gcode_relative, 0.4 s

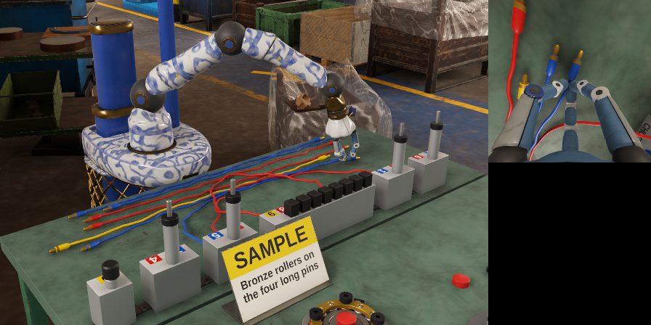R 496 452 27, 6 25 -97, 97 -23 0, 0, tips 0 -11 147, 5 5 147, -3 5 144. Base. Camera 1652 -839 764, -73 56 -40, 61 79 -1

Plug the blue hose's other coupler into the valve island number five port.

G91 G1 X5.4 Y-8.9 Z30.9 A0.0 B0.0 C0.0 S41.2
M100 (thumb) 0.0 -2.7 3.9
M100 (index) 2.7 1.5 6.8
M100 (middle) -3.6 2.4 7.1
